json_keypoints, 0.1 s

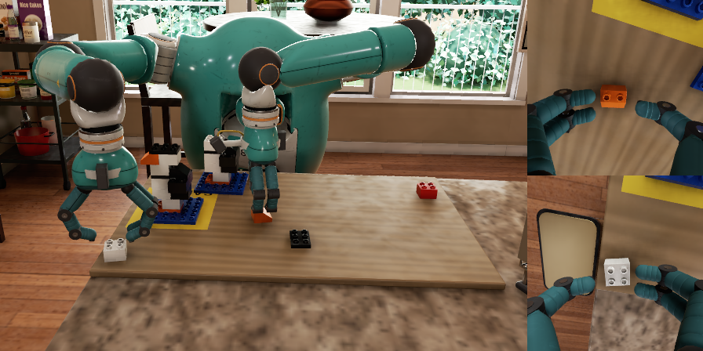R 638 -227 42, 0 -1 -100, -15 99 -1, 43, tips 0 -31 129, 12 29 131, -12 29 131. L 515 -1 38, -1 0 -100, -99 -14 1, 43, tips 0 31 130, 12 -29 131, -12 -29 130. Base. Camera 1361 -25 438, -93 3 -38, 3 100 1
{"right": {"points": [638.0, -226.3, 161.5, 643.0, -258.1, 41.7, 633.6, -195.9, 41.3], "thumb": [0.0, -30.8, 129.4], "index": [11.5, 29.5, 130.6], "middle": [-11.5, 28.9, 130.9]}, "left": {"points": [516.0, -0.9, 158.3, 484.0, -5.8, 38.5, 546.1, 3.0, 38.0], "thumb": [0.0, 30.8, 129.6], "index": [11.5, -28.9, 130.6], "middle": [-11.5, -29.1, 130.4]}, "base": [0.0, 0.0, 0.000]}

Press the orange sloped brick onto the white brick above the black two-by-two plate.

{"right": {"points": [638.0, -226.2, 161.2, 643.0, -258.1, 41.4, 633.6, -195.7, 41.0], "thumb": [0.0, -30.5, 130.0], "index": [11.5, 29.6, 130.5], "middle": [-11.5, 29.2, 131.0]}, "left": {"points": [517.1, 0.8, 144.3, 488.3, -3.9, 24.5, 544.1, 4.5, 24.1], "thumb": [0.0, 25.8, 129.6], "index": [11.5, -24.9, 130.6], "middle": [-11.5, -25.1, 130.4]}, "base": [-0.1, 0.0, 0.000]}
